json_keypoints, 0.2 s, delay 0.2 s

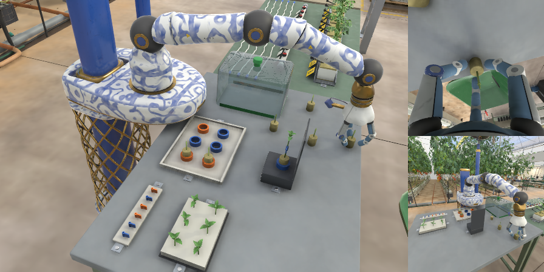R 726 142 33, 12 9 -99, 63 76 15, 38, tips 0 -27 146, 23 13 146, -24 13 147. Base. Camera 631 -802 719, -32 69 -65, 90 44 3
{"arm": {"points": [711.5, 131.0, 152.1, 708.1, 119.7, 29.2, 744.6, 163.5, 37.7], "thumb": [0.0, -26.6, 146.4], "index": [23.2, 13.1, 146.5], "middle": [-23.6, 13.3, 146.5]}, "base": [0.0, 0.0, 0.000]}

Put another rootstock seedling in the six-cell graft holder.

{"arm": {"points": [711.8, 131.3, 151.8, 711.9, 124.2, 29.7, 741.4, 159.7, 36.6], "thumb": [0.0, -20.7, 146.4], "index": [17.9, 10.4, 146.5], "middle": [-18.3, 10.5, 146.5]}}
